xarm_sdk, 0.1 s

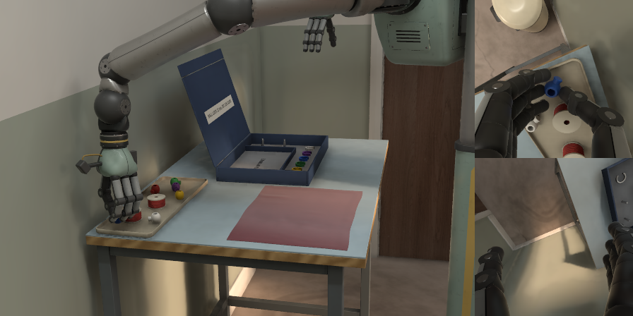R 515 -317 298, 0 0 -100, 0 100 0, 126, tips 0 -75 145, 23 74 147, 0 74 147, -23 74 147. L 484 673 42, -4 10 -99, 99 -15 -6, 16, tips 0 15 143, 23 -12 145, 0 -18 146, -23 -12 145. Base. Camera -499 1568 535, 57 -78 -28, -81 -58 -4
right.set_servo_cartesian([514.8, -316.7, 298.5, -180.0, -0.2, -180.0])
right.set_gripper_position(850)
right.move_thumb(0.0, -75.3, 145.1)
right.move_index(23.0, 73.7, 146.7)
right.move_middle(0.0, 73.7, 146.7)
right.move_ring(-23.0, 73.7, 146.7)
left.set_servo_cartesian([484.1, 672.9, 42.4, -176.7, -5.2, 81.1])
left.set_gripper_position(106)
left.move_thumb(0.0, 15.3, 143.2)
left.move_index(23.0, -12.5, 144.7)
left.move_middle(0.0, -18.1, 146.3)
left.move_ring(-23.0, -12.3, 144.5)
base.move(0.0, 0.0, 0.0)

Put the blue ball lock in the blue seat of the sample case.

right.set_servo_cartesian([514.4, -316.9, 298.6, -180.1, -0.1, -180.0])
right.move_index(23.0, 73.6, 146.8)
right.move_middle(0.0, 73.6, 146.8)
right.move_ring(-23.0, 73.6, 146.8)
left.set_servo_cartesian([480.8, 638.7, 72.3, -176.9, -5.1, 87.4])
left.set_gripper_position(9)
left.move_thumb(0.0, 10.2, 142.1)
left.move_index(23.0, -11.9, 144.6)
left.move_middle(0.0, -9.6, 143.5)
left.move_ring(-23.0, -12.5, 144.4)
